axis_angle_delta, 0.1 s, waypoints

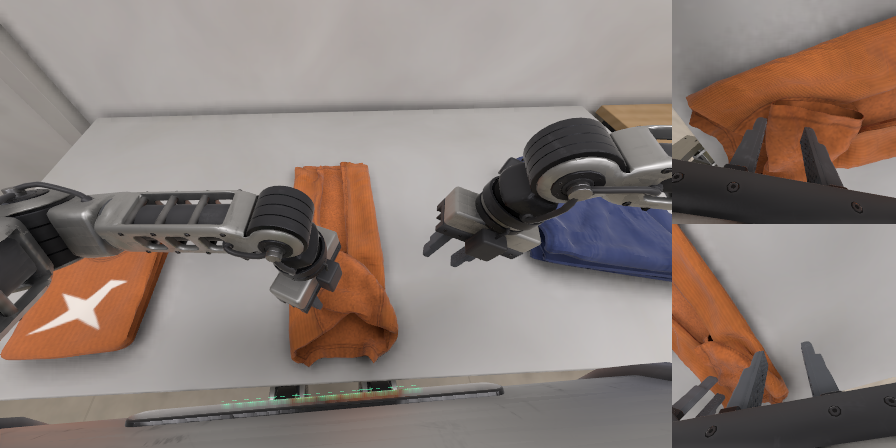R 293 -194 912, 7 20 -98, -34 -92 -21, 38. L 267 8 854, 0 -16 -99, 87 -49 8, 39. Base. Head -4 55. Camera 112 -5 1273, 57 -4 -82, -7 -100 0

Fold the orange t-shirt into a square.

right position: 0.0 0.0 0.0; rotation: -0.94 -0.34 0.08 0.6
left position: 0.0 0.0 -2.3; rotation: 0.37 0.29 0.88 2.0
base: 0.0 0.0 0.0
head: 0.0 -0.1
